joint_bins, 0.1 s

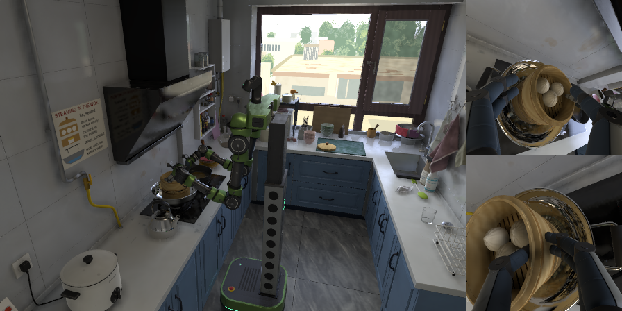R joints 0 5 109 57 -74 93, 608 -97 421, 55 27 -79, -7 -93 -36, 6, tips 0 -12 144, 12 8 146, -12 14 145. L joints 10 -1 121 77 -74 83, 582 122 528, 73 -44 -52, -10 -83 56, 82, tips 0 50 145, 12 -49 146, -12 -49 147. Torso joints 716. Base. Camera -316 1833 1437, 24 -89 -38, -97 -26 0

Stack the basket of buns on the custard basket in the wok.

128 128 128 128 128 128 0 128 128 128 128 128 128 128 128 128 128 128 128 128 128 128 166 128 128 128 128 128 128 128 128 128 128 128 128 128
